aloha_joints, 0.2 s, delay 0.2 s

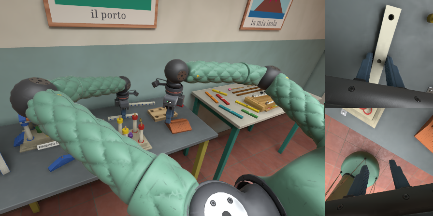R joints 97 9 -82 111 -81 96 -137, 544 202 211, 0 0 -100, 87 -50 0, 42. L joints 106 50 -120 89 100 -72 135, 857 391 14, 0 0 -100, -99 -16 0, 26. Torso joints 469. Camera -58 411 651, 82 -23 -53, -21 -97 9
[1.842, 0.865, -2.096, 1.557, 1.747, -1.257, 2.352, 0.23, 1.698, 0.163, -1.432, 1.936, -1.407, 1.672, -2.397, 0.38, 0.469]

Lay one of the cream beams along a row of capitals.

[1.851, 0.869, -2.092, 1.563, 1.749, -1.267, 2.354, 0.00, 1.698, 0.163, -1.432, 1.936, -1.407, 1.672, -2.397, 0.38, 0.469]
